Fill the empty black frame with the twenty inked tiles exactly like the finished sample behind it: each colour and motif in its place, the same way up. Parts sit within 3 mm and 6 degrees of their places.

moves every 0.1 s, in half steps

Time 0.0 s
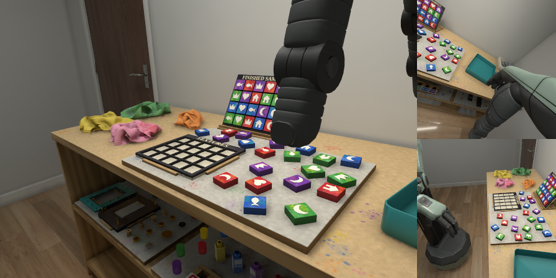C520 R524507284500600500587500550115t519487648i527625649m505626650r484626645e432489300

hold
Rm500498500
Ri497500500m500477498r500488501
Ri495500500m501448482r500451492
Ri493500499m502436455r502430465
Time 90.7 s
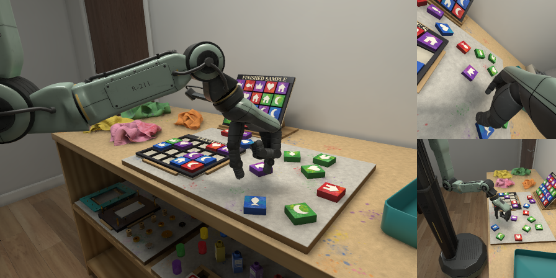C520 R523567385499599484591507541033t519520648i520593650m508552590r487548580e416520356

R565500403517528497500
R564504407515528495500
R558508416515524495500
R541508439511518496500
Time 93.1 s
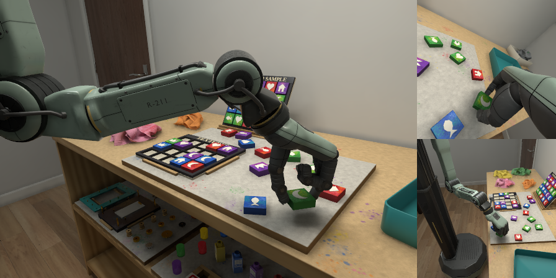C520 R539568363501600500599499515024t520525648i520586650m508552583r487549574e425520357

R467484563502522498500m500501497r500501498
R459494577503526496500
R459498579503528496500
R459500577503528496500
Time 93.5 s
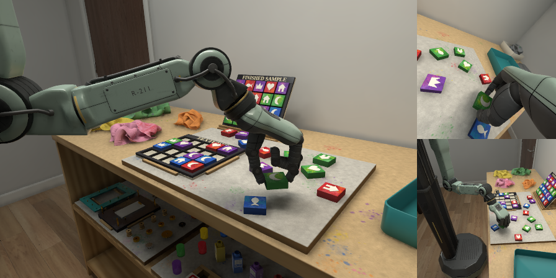C520 R530567379503600502600497494025t519525649i520586650m508553581r487550572e416520357

R459502577503528496500
R459502577503528496500
R459500579505528497500t501505499i500496499m500500499r500501499
R457500579504528499500
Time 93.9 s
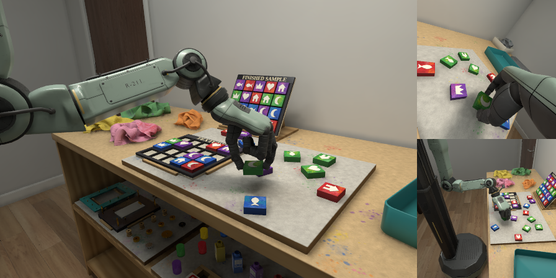C520 R521567396507600502596494472025t520526649i520586650m508553580r487550572e413520354

R459500577502528498500
R459500579502528498500
R456502585502530498500
R455502591502532498500
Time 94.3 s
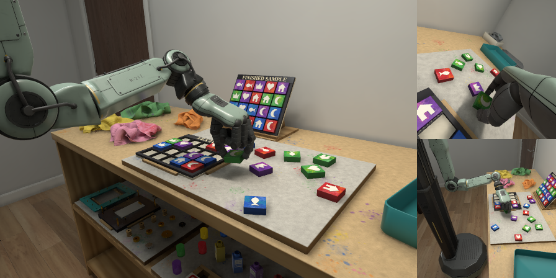C520 R512567414511599501587491451024t520526648i520586650m508553580r487551571e419520358

R452504592502532498500
R452506592502532498500
R459508577500528500500
R475506552500518502500
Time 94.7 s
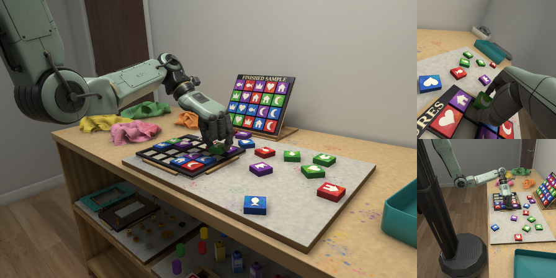C520 R502568432515599499574488433024t520526648i520586650m508553580r487551571e427519373

R489504524502510502500
R497502505
hold
hold
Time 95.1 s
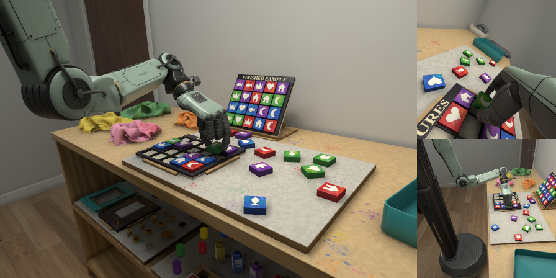C520 R501568434514599499572489431024t520526648i520586650m508553580r487551571e428518376

hold
R500512502502498502500
R498524500502496502500
R498522498
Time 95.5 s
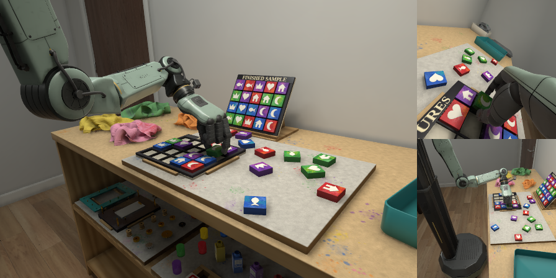C520 R501572434513599500573491432024t520526648i520586650m508553580r487551571e428518375

R500512500
R498504502
R496504499
R498506500
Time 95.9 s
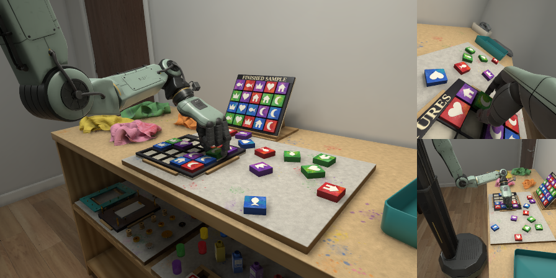C520 R501573434513599500573491433024t520526648i520586650m508553580r487551571e428518375

R500506500
R504506503495500505500
R505506503487500512500t499504500i500495500
hold
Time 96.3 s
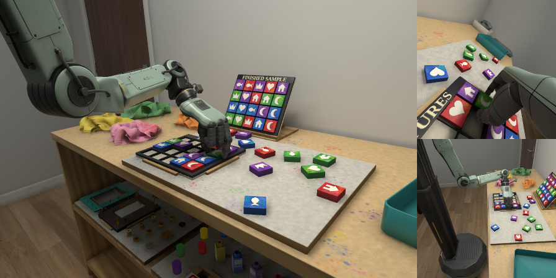C520 R501574434508600495574491433025t520525649i519586650m508553580r487551571e430517378

R502500502497500504500
hold
hold
hold
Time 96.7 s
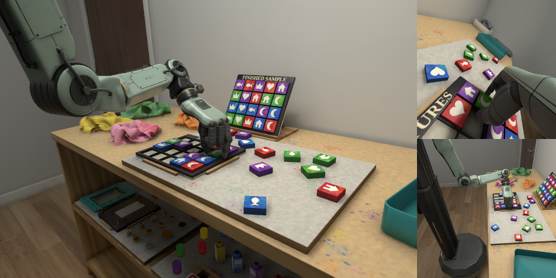C520 R501574434507600495574491433025t519525649i519586650m508553580r487551571e430517379

hold
R500502500
Ri501496499m500500501
hold
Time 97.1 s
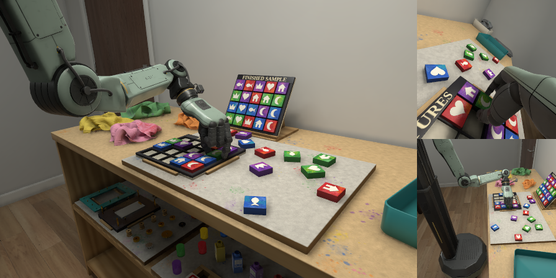C520 R501574434507600495574491433025t519525649i520586650m508553580r487551571e430517379

R500502500r500499501
Rt500505499
Ri500495499
Rt500502500i500498500r500500499
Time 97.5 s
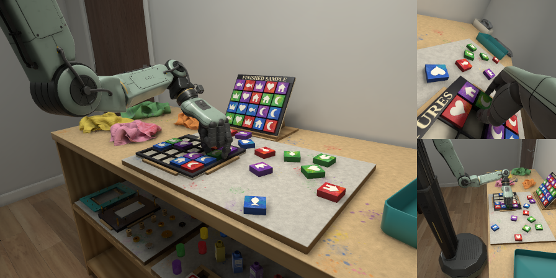C520 R501574434507600495574491433025t519526649i519586650m508553581r487550572e430517379

Rt500499500i501500500
Ri500501500
Rt500499500
Rt500499500i500501500
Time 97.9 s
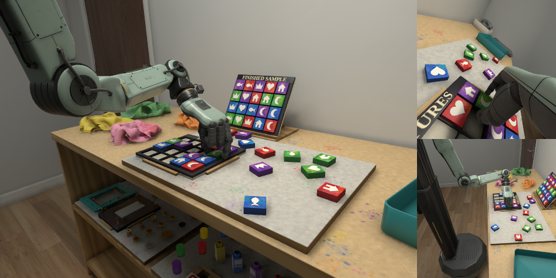C520 R501575434507600495574491433027t519524649i520587650m508553581r487550571e430517379

Rt500498500i500501500
Rt500497500i500503500
Rt500497500i500503500
Ri500501500r500500501
Rm500500504r500499504
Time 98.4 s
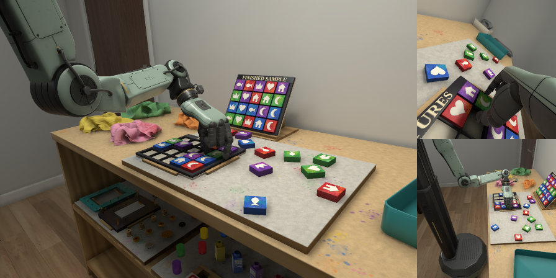C520 R501575434507600495574491433031t519521649i520590650m508553581r487550571e430517379

R500494500t501499500i500502500m500500506r500499506
R500486500m500500507r500499506
R502478500r500500504
R506470499m500500503
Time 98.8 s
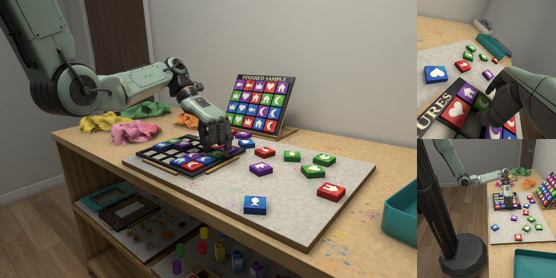C520 R501572434507600495574491433033t520520649i520592650m508553588r487548578e430517379

R526470495500502498500r500500501
R551482490502504498500r500500501
R579492486506504499500
R602498480509504498500
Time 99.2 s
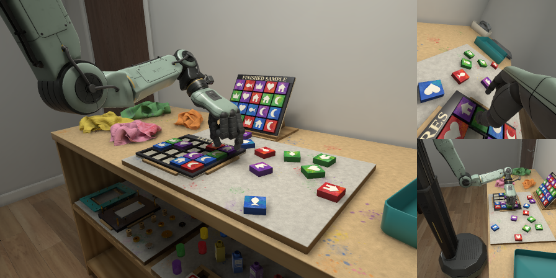C520 R512568432507600497572492431033t520520649i520592650m508553589r487549579e434516381

R615500477509504498500
R619498478509504496500
R619498478507504495500
R617500479507504495500
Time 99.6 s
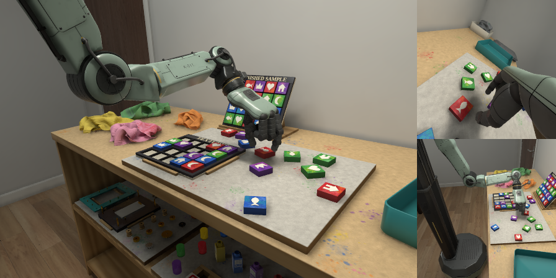C520 R538568428509600503570496429033t520520649i520592650m508553589r487549579e447512385

R619500480509504496500
R619498478509504494500
R613500478509504494500
R600506480507504495500
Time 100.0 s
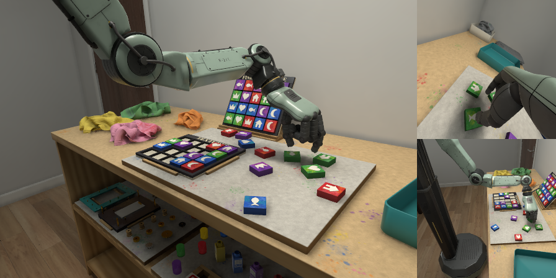C520 R563568424511599509568499426033t520520649i520592650m508553589r487549579e463504389

R579506486505504495500
R549504492
R523502497503500496500
hold
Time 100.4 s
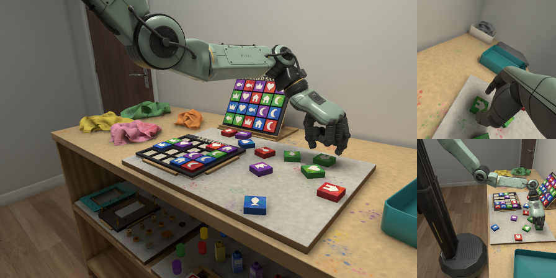C520 R576569421513599511566500425033t520520649i520592650m508553589r487549579e473498391

R500500500
R500500500500500500500
hold
R502508502
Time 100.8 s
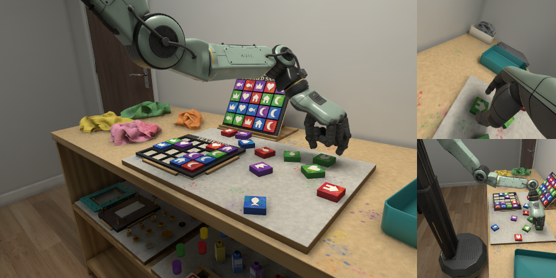C520 R576569421513598512566500425033t520520649i520592650m508553589r487549579e473498390

R500522502
R498530502
R498530502
R500524500t500504500i500497500
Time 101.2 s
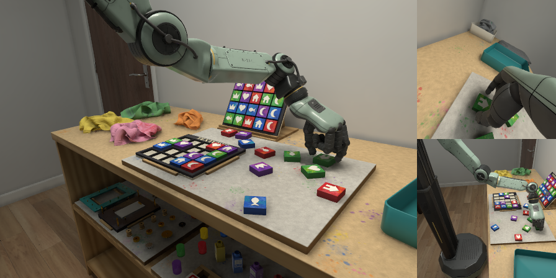C520 R576575422513599511566500425033t520520649i520592650m508553589r487549579e474496392

R500514500t500505500i500495500
Rt500505500
Rt500504500i500495500
R500500498500502500500i500497500
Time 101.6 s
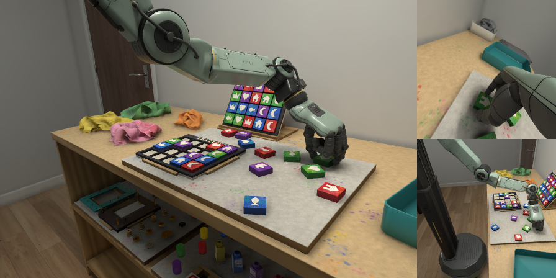C520 R576577422513598512566500425026t520525649i520588650m508553589r487549579e475496392

Rt500505499i500495499m500500496r500500497
R500494500r500500496
R500482500t500506499i500495499m500500496
R498468500500498500500m500500496r500500497
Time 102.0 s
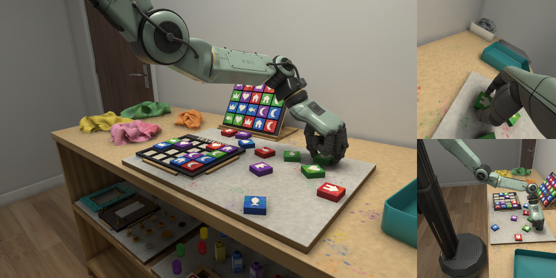C520 R576575421513599511566500425024t520526649i519586650m508553585r487549576e474496392

R496458501500494500500m500500496r500500497
R485464503500484500500m500500496r500500497
R472478506502466502500
R459490510501454504500r499501498
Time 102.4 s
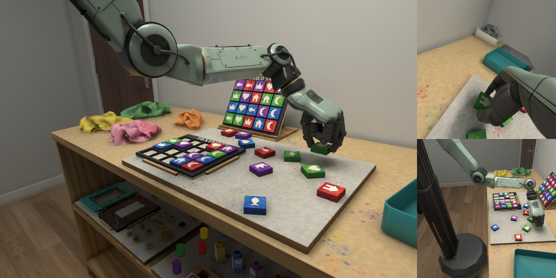C520 R572568422511599513576501435024t520526649i519586650m508553581r487549573e467503387

R450496512501444504500
R444500513501436504500
R444502515501434504500
R446502515501434504500
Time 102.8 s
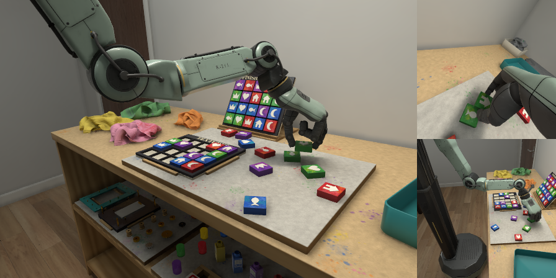C520 R560567425500599516597504475024t520526649i519586650m508553580r486550571e455511378

R445502517501434504500
R443500517501436504500
R443500517499436506500
R443502517499434506500
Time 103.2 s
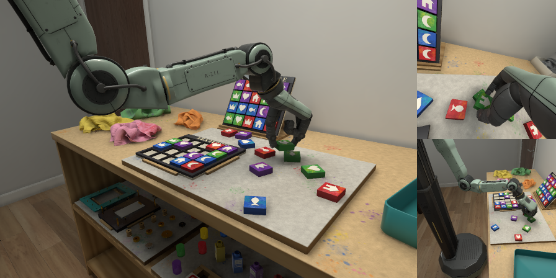C520 R547567429490599512597507524024t520526649i519586650m508553580r486550571e448515372

R443502517499432506500
R441500518499432506500
R436502522497428505500
R432502523495424503500
